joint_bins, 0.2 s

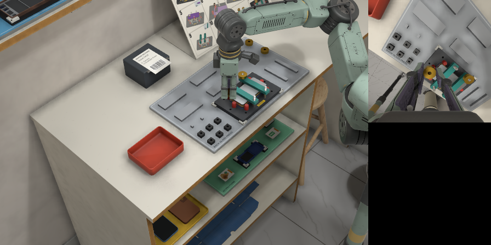R joints 49 105 -71 115 112 -100 32, 627 83 961, 0 0 -100, 63 -78 1, 27. Torso joints 604. Base. Camera -127 984 2080, 50 -46 -73, -72 -69 -5

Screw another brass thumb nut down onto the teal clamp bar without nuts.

132 128 130 131 130 127 63 46 127 128 128 128
